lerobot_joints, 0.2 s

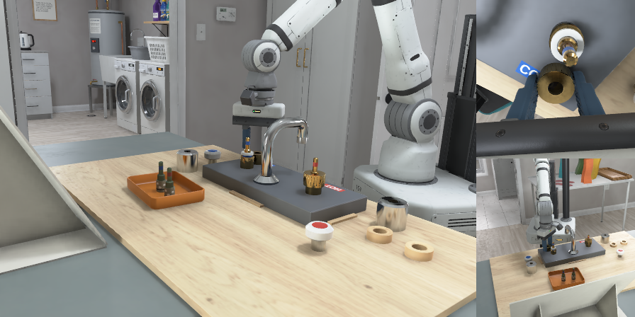R joints -10 16 116 0 48 -54, 501 80 859, -1 0 -100, 90 -44 -1, 39. Torso joints 359. Camera 765 1055 1117, -21 -94 -26, -98 21 3
{"j1.pos": -10.2, "j2.pos": 16.5, "j3.pos": 115.6, "j4.pos": 0.0, "j5.pos": 48.3, "j6.pos": -53.5, "grip.pos": 35, "t1.pos": 359.2}

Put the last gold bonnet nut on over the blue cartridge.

{"j1.pos": -10.0, "j2.pos": 15.1, "j3.pos": 114.8, "j4.pos": 0.6, "j5.pos": 50.4, "j6.pos": -56.2, "grip.pos": 0, "t1.pos": 359.3}
